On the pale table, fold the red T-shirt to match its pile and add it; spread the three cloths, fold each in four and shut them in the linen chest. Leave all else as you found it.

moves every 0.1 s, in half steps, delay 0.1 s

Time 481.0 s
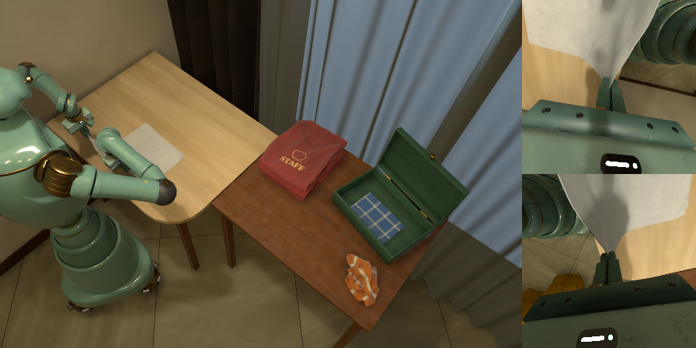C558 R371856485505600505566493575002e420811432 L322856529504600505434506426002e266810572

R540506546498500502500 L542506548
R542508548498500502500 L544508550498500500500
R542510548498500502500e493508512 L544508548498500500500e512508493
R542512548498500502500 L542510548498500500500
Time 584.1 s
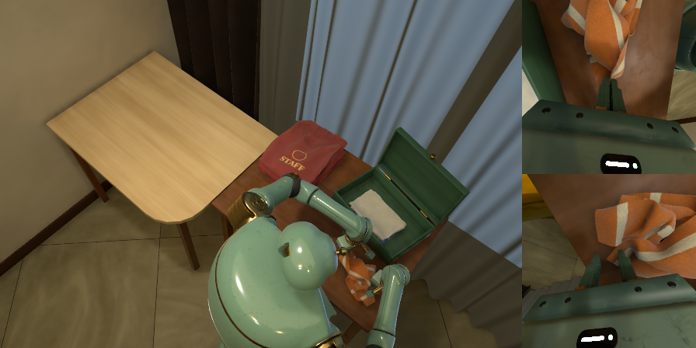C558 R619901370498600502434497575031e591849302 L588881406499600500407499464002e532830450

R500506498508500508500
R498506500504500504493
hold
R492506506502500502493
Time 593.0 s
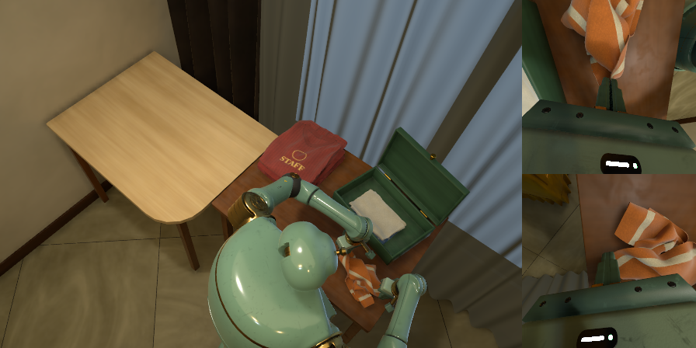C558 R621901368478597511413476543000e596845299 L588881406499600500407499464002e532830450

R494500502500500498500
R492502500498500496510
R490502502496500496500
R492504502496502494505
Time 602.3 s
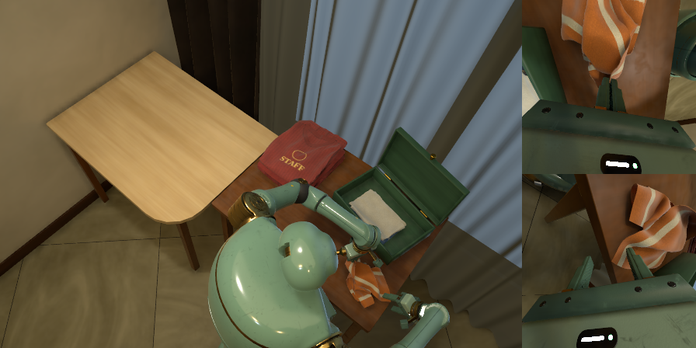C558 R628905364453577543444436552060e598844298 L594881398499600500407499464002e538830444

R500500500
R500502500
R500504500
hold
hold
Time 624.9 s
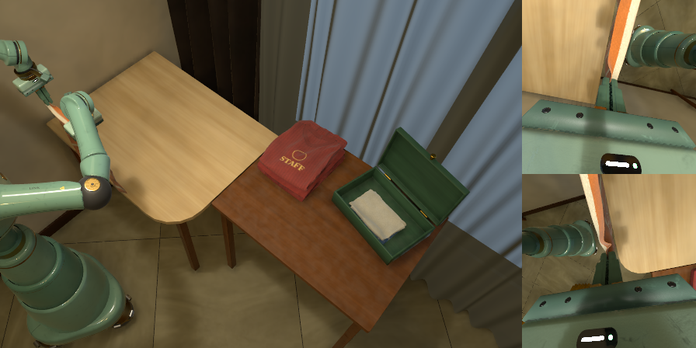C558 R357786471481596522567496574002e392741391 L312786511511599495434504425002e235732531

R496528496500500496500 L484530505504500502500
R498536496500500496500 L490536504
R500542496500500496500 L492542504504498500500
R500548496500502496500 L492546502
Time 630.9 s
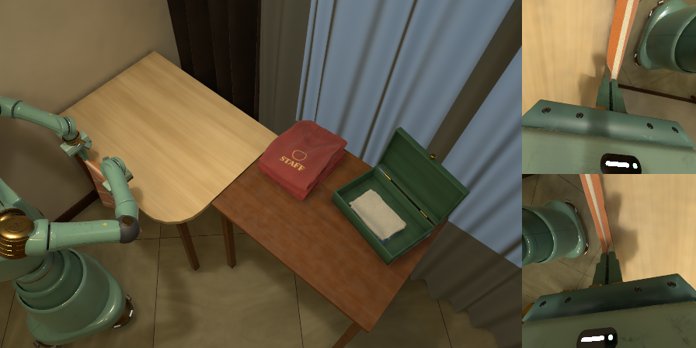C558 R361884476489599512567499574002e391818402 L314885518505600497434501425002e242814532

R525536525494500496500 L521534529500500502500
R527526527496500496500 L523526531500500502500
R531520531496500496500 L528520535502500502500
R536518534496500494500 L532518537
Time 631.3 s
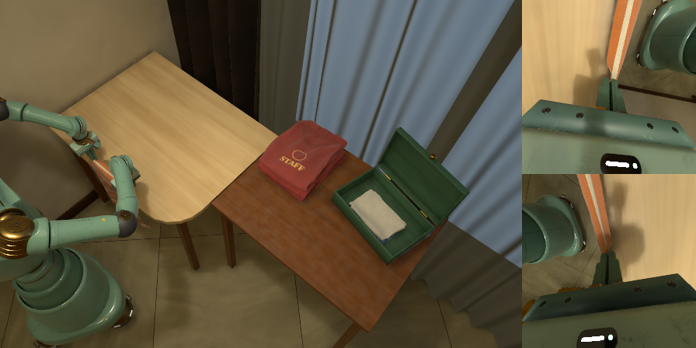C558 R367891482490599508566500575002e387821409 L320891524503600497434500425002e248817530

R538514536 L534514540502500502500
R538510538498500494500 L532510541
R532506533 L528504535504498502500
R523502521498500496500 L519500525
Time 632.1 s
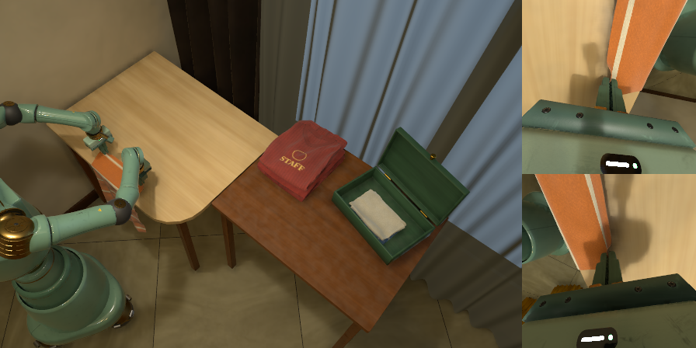C558 R375894492493600506566500575002e381821419 L328894534502600498434500425002e258818526

L498498502500500500500
hold
B502500500
B505500500
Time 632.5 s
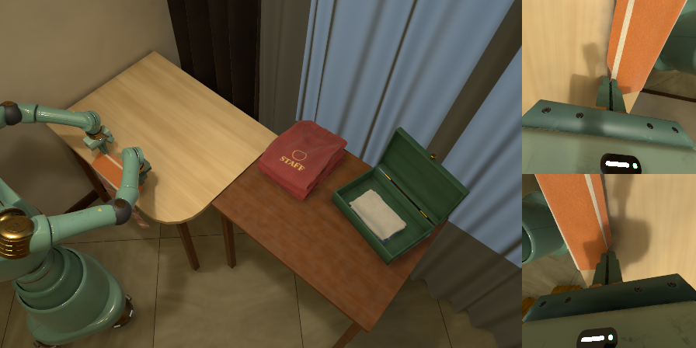C558 R375894492493600506566500575002e381821419 L328894534502600498434500425002e258818526

B507500500
B509500500
B511500500
B513500500
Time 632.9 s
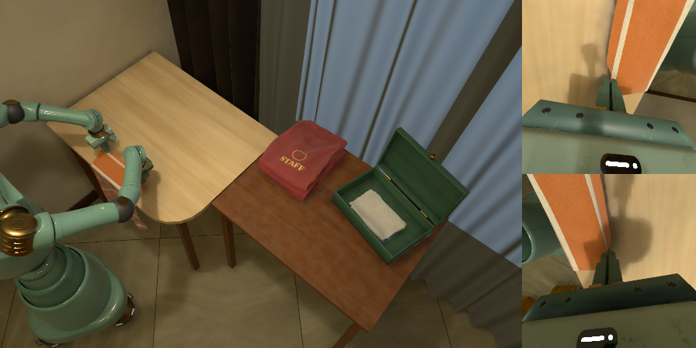C558 R377894494493600506566500575002e383821421 L330894536503600498434500425002e260818528

B514500500
B516500500
B518500500
B520500500
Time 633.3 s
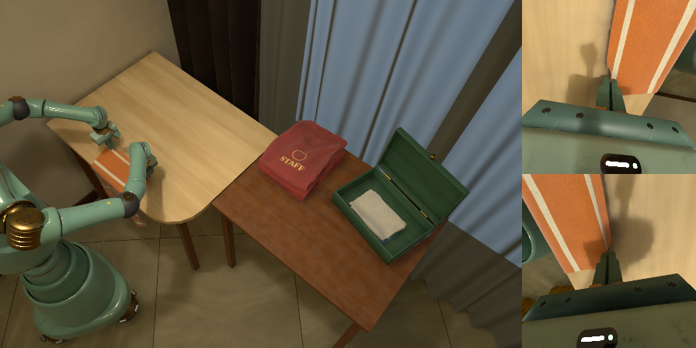C558 R382894499493600506566500575002e387821425 L334894541503600498434500425002e264818533

B521500500
B522500500
B523500500
B524500500
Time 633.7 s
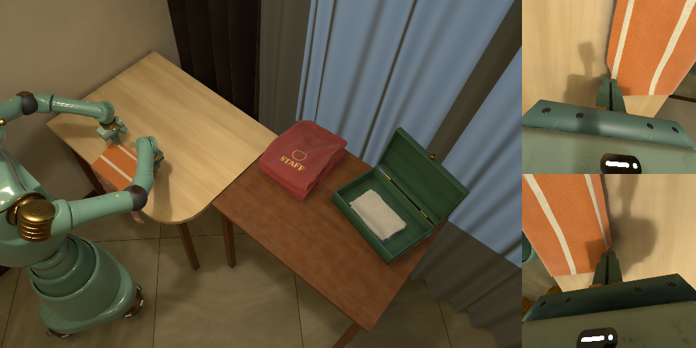C558 R389894507493600506566500575002e395821434 L342894549503600498434500425002e271818542

B525500500
B526500500
B526500501
B526500501
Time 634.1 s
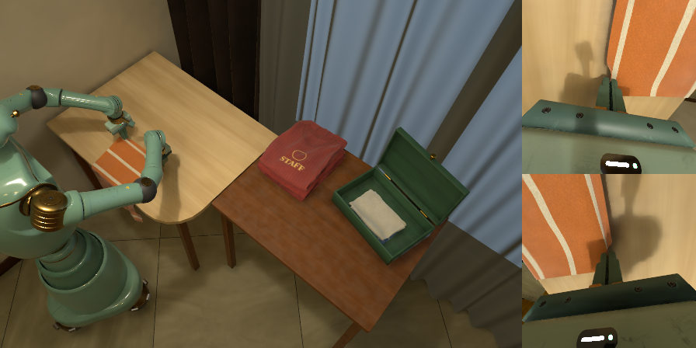C558 R395894514493600506566500575002e400821440 L348894556502600498434500425002e277818548

B525500500
B526500500
B526500500
B525500500
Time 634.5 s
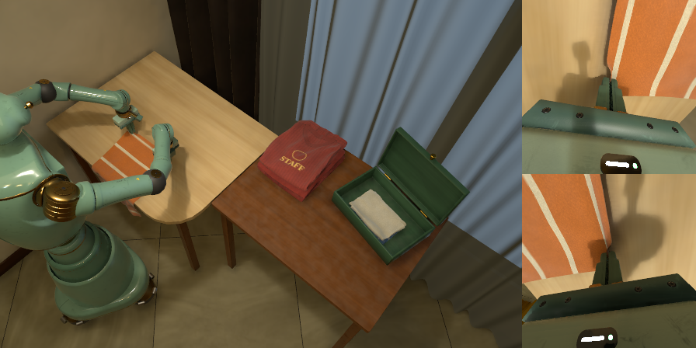C558 R404894524493600506566500575002e410821451 L356894566502600498434500425002e286818558

B524500500
B523500500
B521500500
B520500500
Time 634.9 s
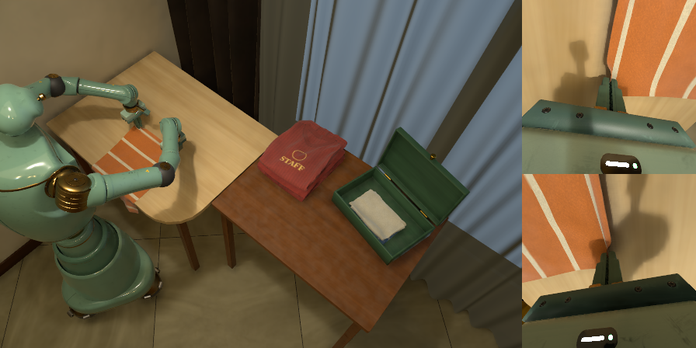C558 R410894530493600506566500575002e415821456 L362894572502600498434500425002e291818564

B520500500
B518500500
B516500500
B514500500
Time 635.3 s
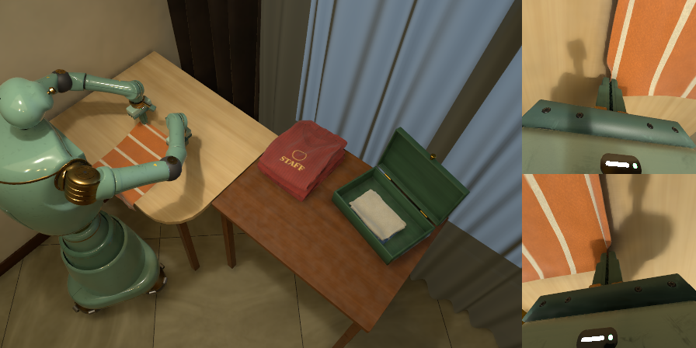C558 R416894537493600506566500575002e421821464 L368894579502600498434500425002e298818571

B513500500
B511500500
B508500500
B506500500
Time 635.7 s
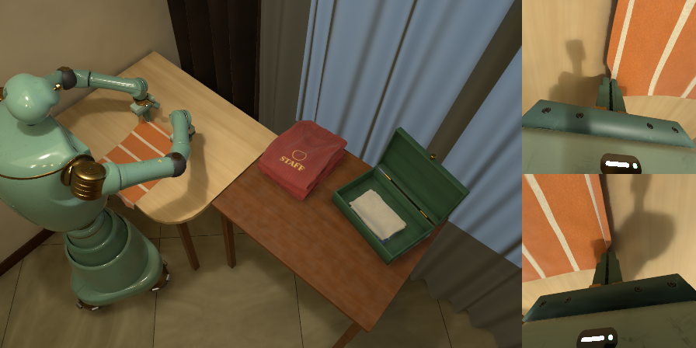C558 R418894540493600506566500575002e424821467 L371894582502600498434500425002e300818574

B504500500
hold
hold
hold
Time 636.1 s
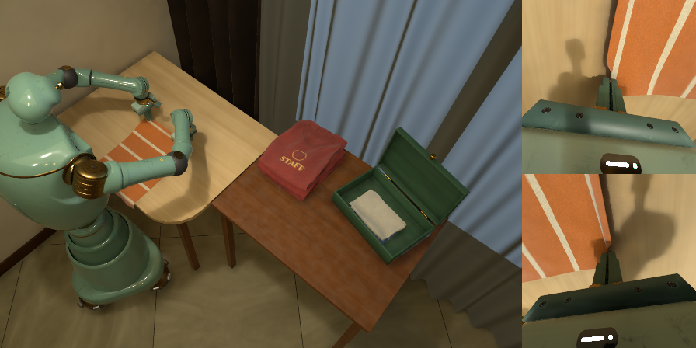C558 R419894541493600506566500575002e425821468 L372894583502600498434500425002e302818576

R500498498500500500500 L500498498
R500500500
hold
hold
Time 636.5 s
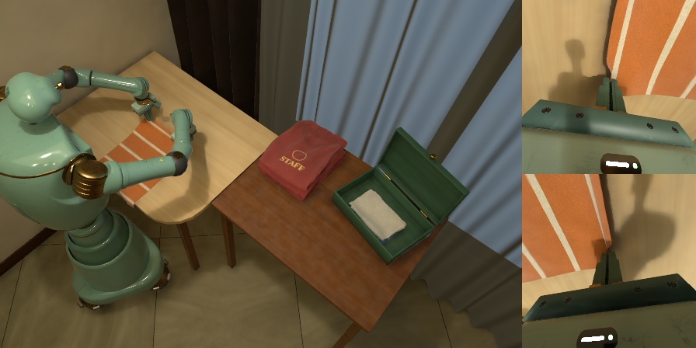C558 R419894541493600506566500575002e425821468 L372894583502600498434500425002e302818576

hold
hold
hold
R500498498
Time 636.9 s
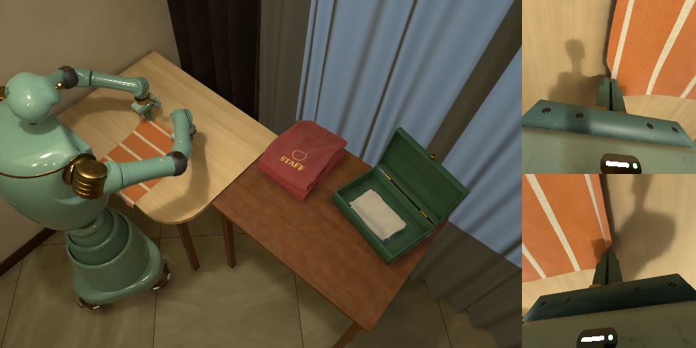C558 R419894541493600506566500575002e425821468 L372894583502600498434500425002e302818576

hold
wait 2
R506502506500500498500 L504502508
R511504514500500494500 L513506513502500500500
R517508523498500490500 L521510521506500500500
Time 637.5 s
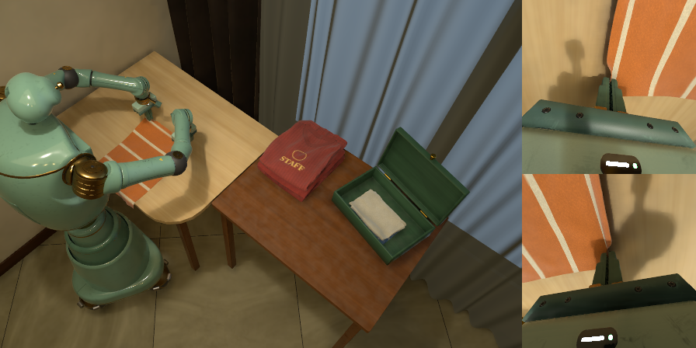C558 R420894543495600506566499575002e424821470 L373895584502600498434500425002e304819575

R523512529497500488500 L525512527508500498500
R523514529499500488500 L525512529508500498500
R523512527499500488500 L523512525508500498500
R521512523504500490500 L521512523510500496500
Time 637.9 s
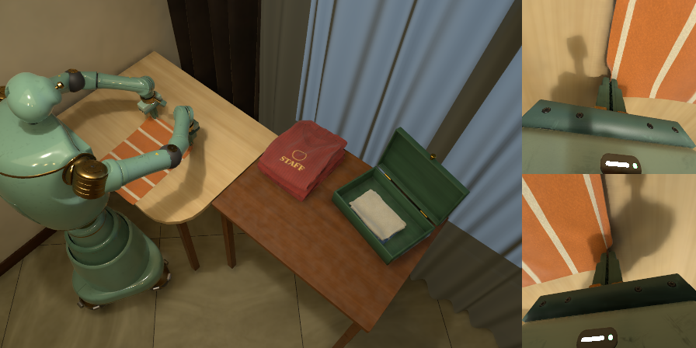C558 R425897548502600504566496575002e419821476 L378897590503600502434504425002e309819572

R519512521506500492500 L519512519508500494500
R513510513 L513508513506500496500
R508506508504500496500 L508506510504500498500
R506504504
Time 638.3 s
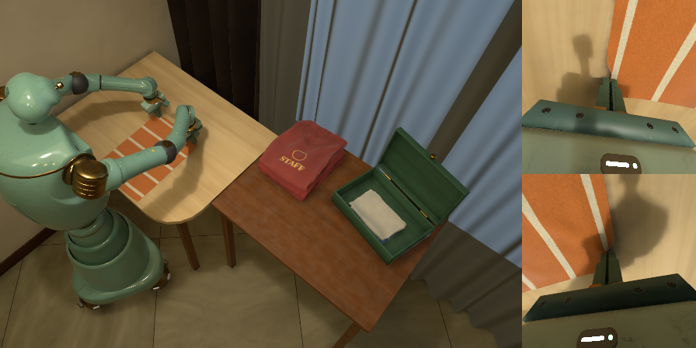C558 R428899552506600507566491575002e414821481 L382899593506600507434509426002e313820569

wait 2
R500502498
hold
L500498502502500498500
R502502500502502498509 L500498504502500498510
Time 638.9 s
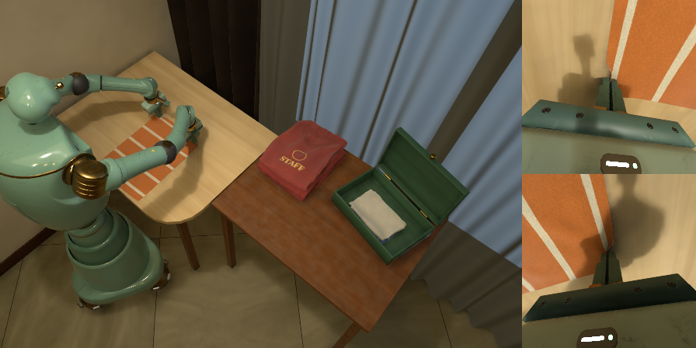C558 R429899553507599508566489575002e414821481 L382900594507600507434510426002e313821569

R504504502 L502500506504498498509
R506504504504500498509 L506500508504498496511
R506500510506500496500 L508498510506500496500
R511498512506500494500 L511498512508500494500
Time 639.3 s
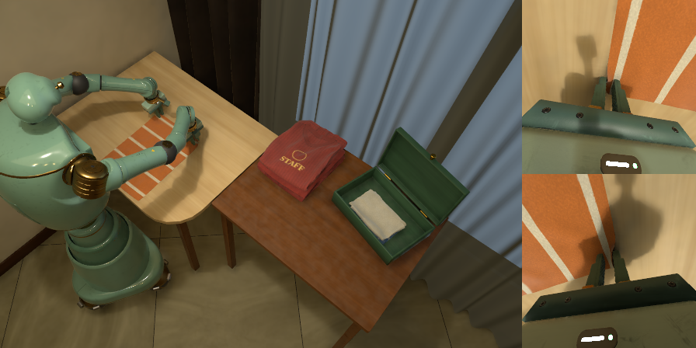C558 R430900553508599509566487574016e414821481 L383900595509599510435513425016e313821569

R515498517510500492500 L515498515510500492500
R519498521512500489508 L517498519512500489508
R515492515512500489500 L513490513512500489500
R506482506510500492511 L504480504510500492511
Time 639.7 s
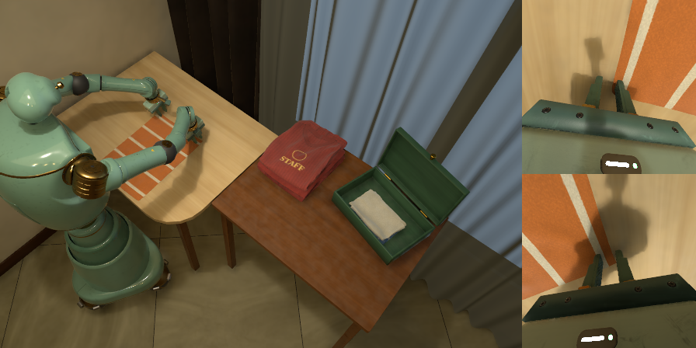C558 R433900557514598516565479573024e413821481 L386899598514598516436522427024e313821569

R498460498508500494500 L496460496508500494500
R494442492508500494505 L494444492506500494505
R492444490 L492444492504500496500
R492458490502500498500e527478483 L492456492504500498500
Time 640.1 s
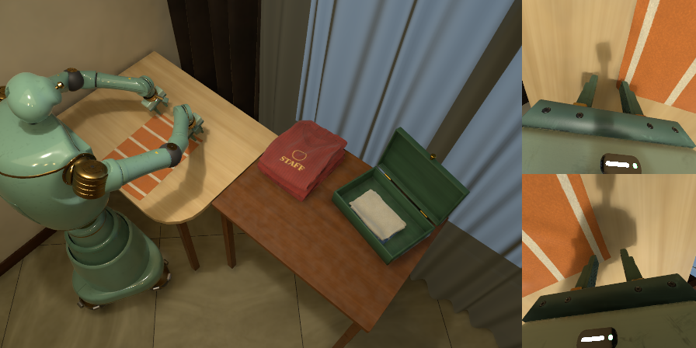C558 R433892557520596522564471571040e420819476 L386892598520595522437530428040e307818574

R496476494 L496478494
hold
hold
hold
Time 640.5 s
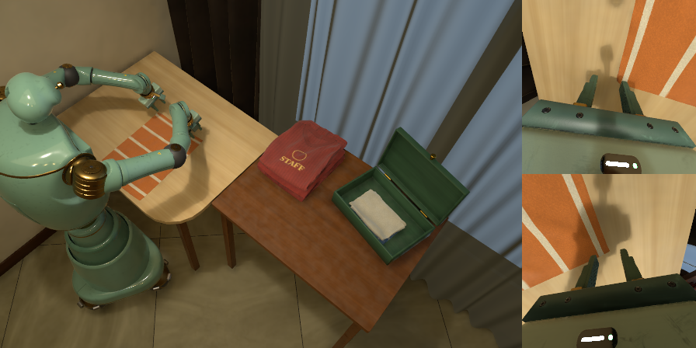C558 R432887556521595523563469571040e424816473 L385886597521595524437532429040e304816576

R498498500 L500496498
R498486500502500500500e492504494 L500486498e498496496
R500468500e484500491 L500468500e495490486
R500456498e478490493 L500454500e495486480
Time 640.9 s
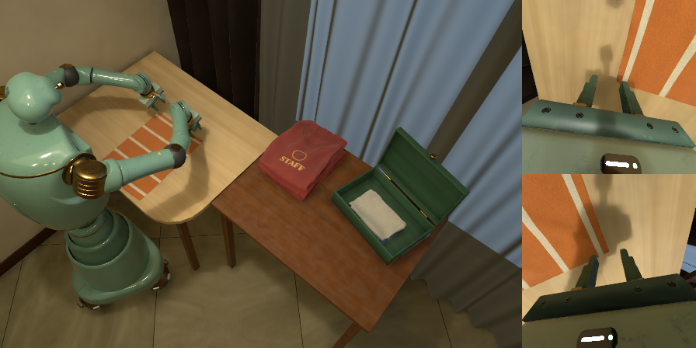C558 R432884556521595523563469571040e423816472 L385884597521595524437531429040e303815575

R498452498e476484495 L498452498e495484478
R498458498e474484497 L498458498e497484478
R500468500e470484499 L500468500e501484476
Re472498501 Le503498478
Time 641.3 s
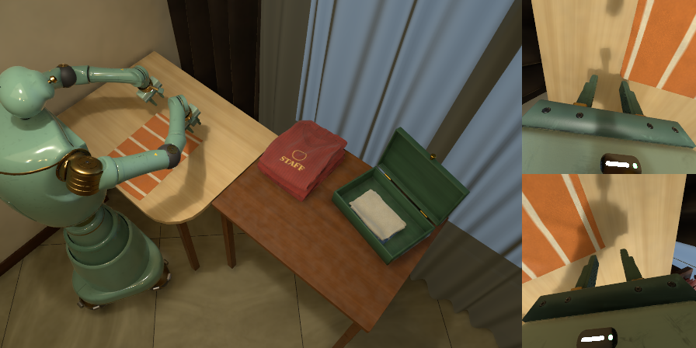C558 R432876556520595523563469571040e419813471 L385875597521595524437531429040e303812571

R500498498
R500502498 L500502498
L500498500
hold
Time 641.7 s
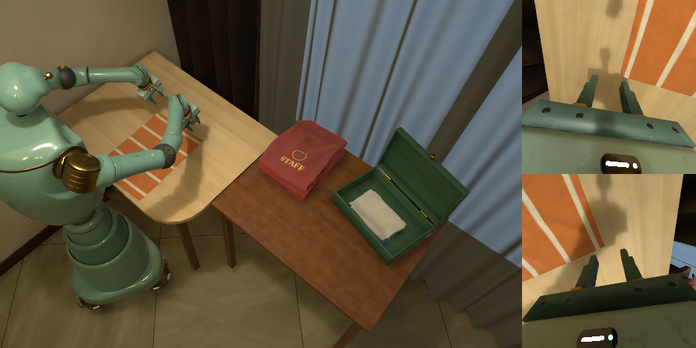C558 R432874556520595523563469571040e415813471 L385874597521595524437531429040e303812569

hold
B495501500
B484502500
B470503500
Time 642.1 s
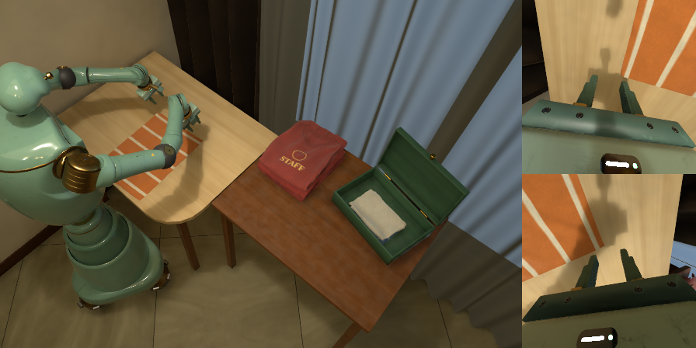C558 R431875555520595523563469571040e413813469 L384874597520595524437531429040e301812567

B458504500
B449505500
B443506499
B438506499
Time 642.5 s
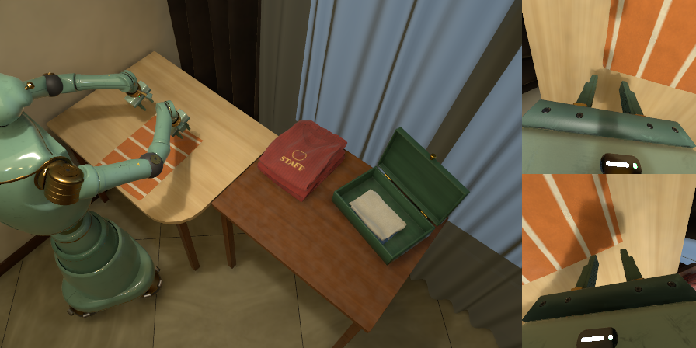C558 R419874544521595524563469571040e403813459 L372873585521595524437532429040e290812557

B438506500
B442506500
B450505500
R502504504498500500500 B459504500
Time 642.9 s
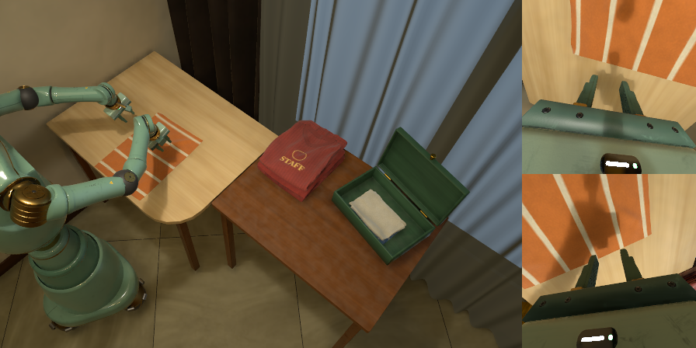C558 R397874524521595524563468571040e379813438 L350873565521595524437532429040e267812535

R502502502 B471503500
B484502500
hold
hold
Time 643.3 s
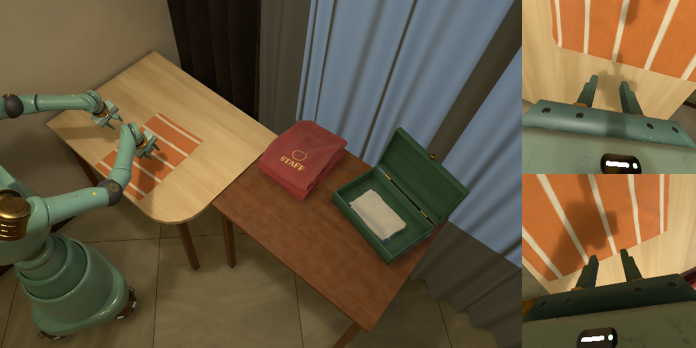C558 R389874517521595523563469571040e373813433 L342873558521595524437532429040e261812530

hold
hold
R498496498
hold
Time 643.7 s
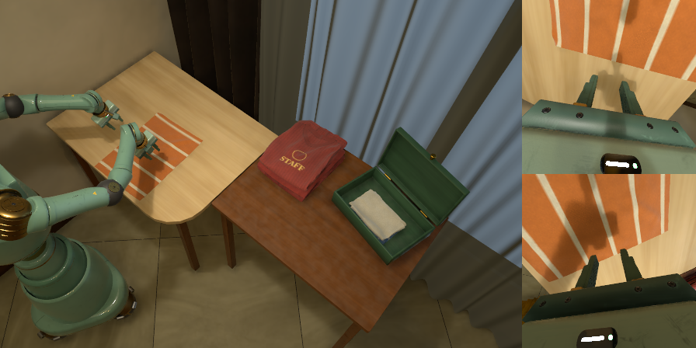C558 R390874517521595523563469571040e373813433 L343873559521595524437532429040e261812530

hold
hold
hold
R489498482502500498503 L489498482502500498503
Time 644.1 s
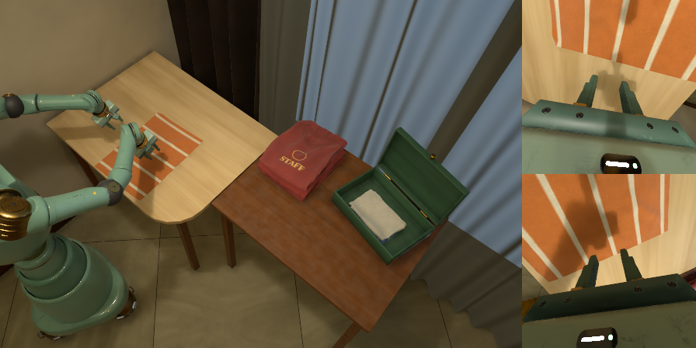C558 R390874517521595523563469571040e373813433 L343874559521595524437531429040e261812530

R480500461504500496507 L478500463504500496507
R467502435508500494500 L463502438508500494500
R456502420510500494505 L454504422510500492505
R452506414510500492500 L450508418510500492500
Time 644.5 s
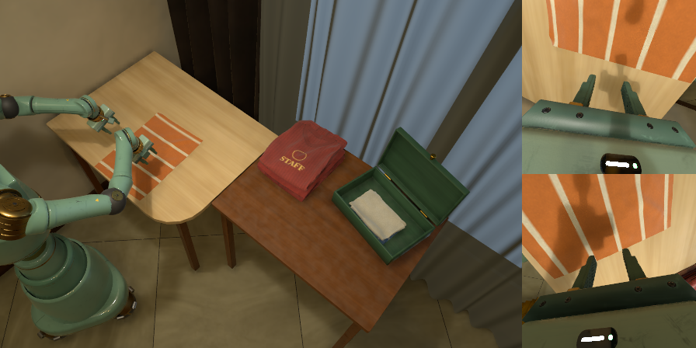C558 R386874510524594526562465570047e377817423 L339874551523593527438536430047e254815531

R454510420510500492505 L452510424508500492505
R461514428510500492500 L457514432508500494500
R463516432510500492505 L461518436510500494506
R465518440508500492500 L465518442510500492500
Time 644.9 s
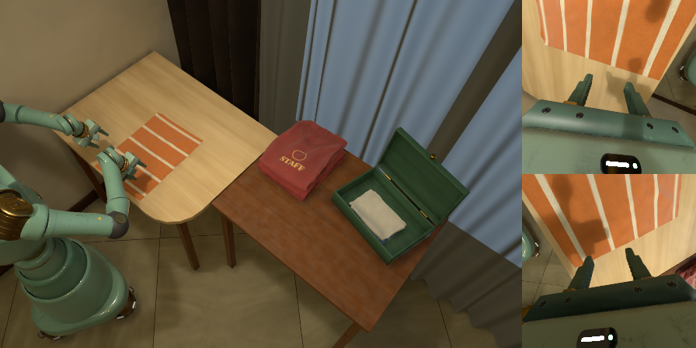C558 R376876493530590533560455567057e380824405 L328876535529590533441544433057e241821530

R470518447510500492505 L468520447510500492505
R474520457510500492500 L472520457510500492500
R478520465510500492503 L478522467510500492500
R483522473512500489500 L483524475512500489500
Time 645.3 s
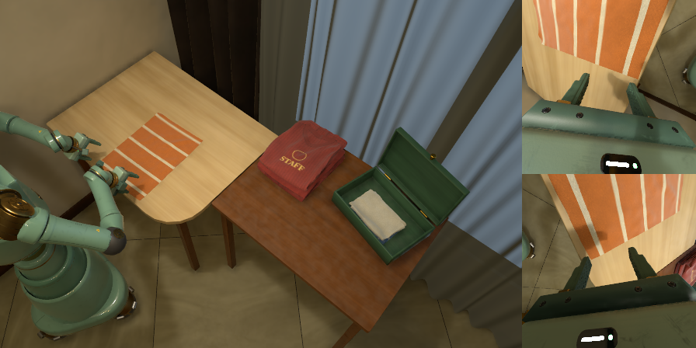C558 R369881480536584540556446563070e378828391 L321881523536584540444554437068e233827524

R485526479513500487500 L485526481514500489500
R489530484515500487500 L487530485515500487500
R491534488517500485500 L489534486517500485503
R492540490517500485500e481516487 L492540490517500483500
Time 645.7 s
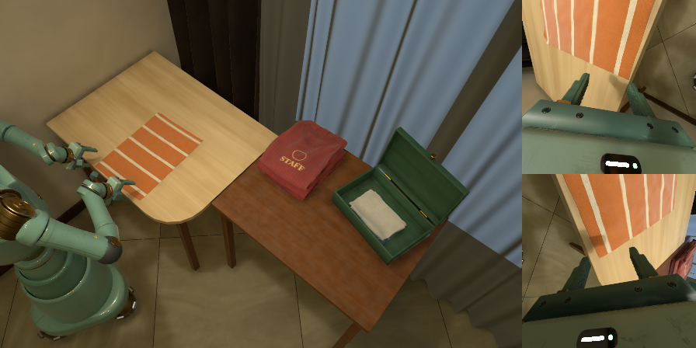C558 R367886477542577547551437558070e375831387 L318886520542577548449563442068e230830521

R492542492517500485500e480516493 L494542492517502485500
R496534496513500487500 L496534496514502489500
R498524498508500492500 L498524498510500492500
R498512500504500496500 L500512500
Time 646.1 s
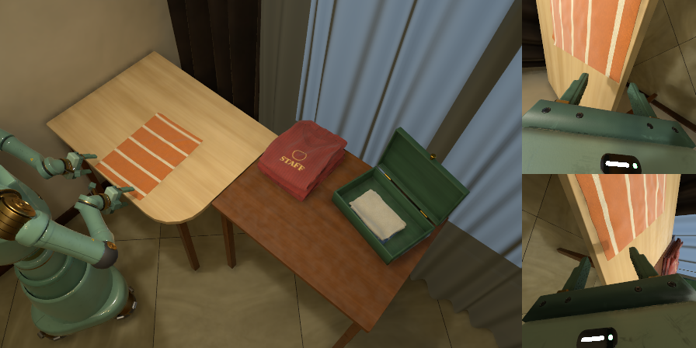C558 R365895475550565556543424549070e370835385 L317895518550566557456575451071e228835515

R500504500
hold
hold
R504506498 L502508498
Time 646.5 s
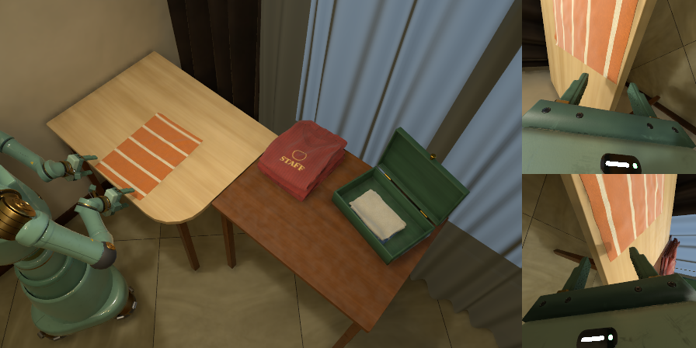C558 R365896475551564557543423548070e370835385 L317896518551564557457577452071e228835515

R506516494 L506516496
R510526492 L512524493
R512530491 L514530495e524506493
R510530494 L512530497
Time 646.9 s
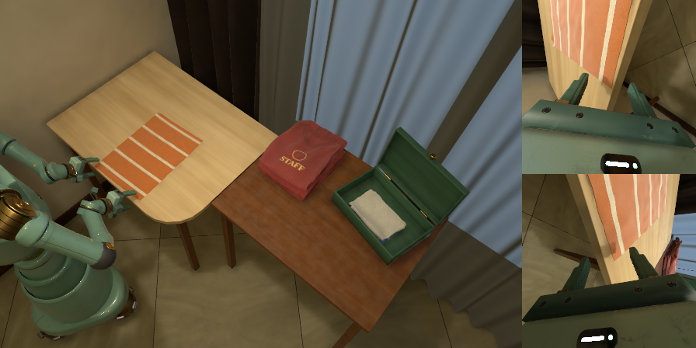C558 R367900474551564557542423548070e370835385 L319900517551564557457577452071e230836514

R508526496500498502500 L510524500
R510520506 L506520502
R517514515 L504516502
R515510519 L502512502
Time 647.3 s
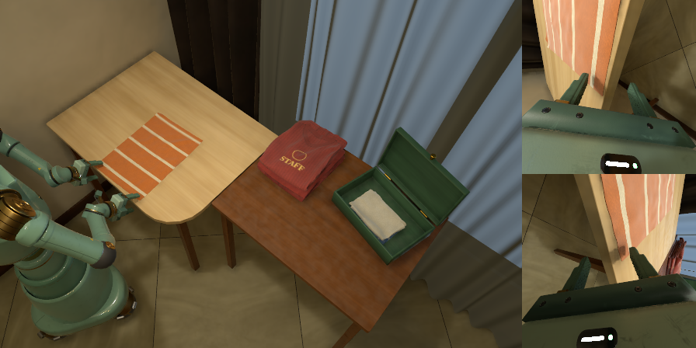C558 R370906475550565557543424548070e370835386 L321906518551564558457577452071e234837512

R513506517 L500506502
L500502502
R502500502 L500500500
hold
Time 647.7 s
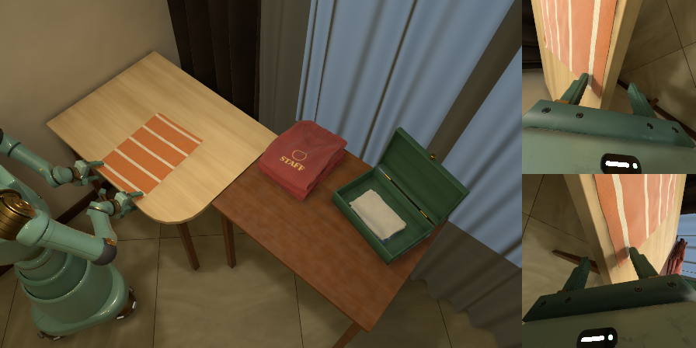C558 R372907477550565557543424548070e370835388 L321907518551564557457577452071e235837512

hold
R500502500 L500502500
R500504500 L500504500
R498506498 L500506500
R498506498 L500506498
